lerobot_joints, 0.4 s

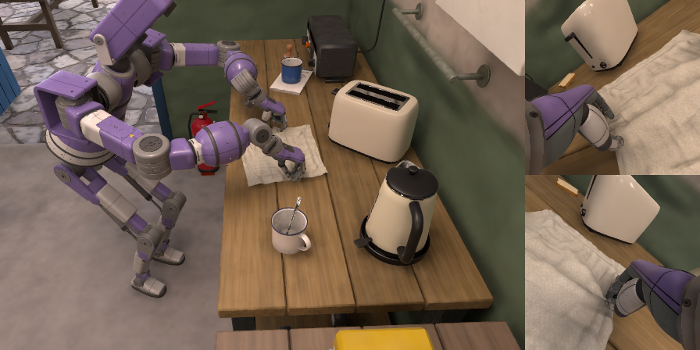R joints 116 22 -86 69 71 -53 20, 683 -22 874, 2 1 -100, 86 52 3, 0, tips 17 42 122, 21 55 125, 4 54 124, -13 51 122. L joints 107 48 -76 111 45 -95 87, 559 201 876, -2 0 -100, -88 -48 2, 24, tips 15 -20 125, 15 -73 125, 7 -44 75, -10 -40 66. Torso joints 340. Camera 905 -933 1691, -25 71 -66, 95 32 -2
{"right_j1.pos": 115.9, "right_j2.pos": 21.9, "right_j3.pos": -85.8, "right_j4.pos": 69.0, "right_j5.pos": 71.2, "right_j6.pos": -52.7, "right_j7.pos": 20.1, "right_grip.pos": 0, "right_thumb_x.pos": 17.2, "right_thumb_y.pos": 42.2, "right_thumb_z.pos": 122.5, "right_index_x.pos": 21.4, "right_index_y.pos": 55.5, "right_index_z.pos": 125.1, "right_middle_x.pos": 4.4, "right_middle_y.pos": 53.6, "right_middle_z.pos": 123.9, "right_ring_x.pos": -12.7, "right_ring_y.pos": 50.5, "right_ring_z.pos": 121.8, "left_j1.pos": 106.6, "left_j2.pos": 47.8, "left_j3.pos": -76.1, "left_j4.pos": 111.5, "left_j5.pos": 44.8, "left_j6.pos": -95.3, "left_j7.pos": 86.7, "left_grip.pos": 25, "left_thumb_x.pos": 14.9, "left_thumb_y.pos": -19.8, "left_thumb_z.pos": 124.7, "left_index_x.pos": 15.2, "left_index_y.pos": -73.1, "left_index_z.pos": 125.2, "left_middle_x.pos": 6.6, "left_middle_y.pos": -43.7, "left_middle_z.pos": 74.6, "left_ring_x.pos": -10.1, "left_ring_y.pos": -40.2, "left_ring_z.pos": 66.1, "t1.pos": 340.4}

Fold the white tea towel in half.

{"right_j1.pos": 115.3, "right_j2.pos": 21.3, "right_j3.pos": -86.1, "right_j4.pos": 68.1, "right_j5.pos": 71.3, "right_j6.pos": -52.6, "right_j7.pos": 19.5, "right_grip.pos": 0, "right_thumb_x.pos": 17.1, "right_thumb_y.pos": 57.1, "right_thumb_z.pos": 116.4, "right_index_x.pos": 20.3, "right_index_y.pos": 43.8, "right_index_z.pos": 120.9, "right_middle_x.pos": 4.5, "right_middle_y.pos": 51.0, "right_middle_z.pos": 122.7, "right_ring_x.pos": -12.7, "right_ring_y.pos": 51.1, "right_ring_z.pos": 121.7, "left_j1.pos": 105.9, "left_j2.pos": 47.6, "left_j3.pos": -76.3, "left_j4.pos": 110.8, "left_j5.pos": 44.1, "left_j6.pos": -94.5, "left_j7.pos": 86.7, "left_grip.pos": 23, "left_thumb_x.pos": 14.7, "left_thumb_y.pos": -21.5, "left_thumb_z.pos": 124.7, "left_index_x.pos": 14.9, "left_index_y.pos": -72.9, "left_index_z.pos": 125.3, "left_middle_x.pos": 6.6, "left_middle_y.pos": -43.7, "left_middle_z.pos": 74.8, "left_ring_x.pos": -10.1, "left_ring_y.pos": -40.0, "left_ring_z.pos": 66.1, "t1.pos": 340.0}
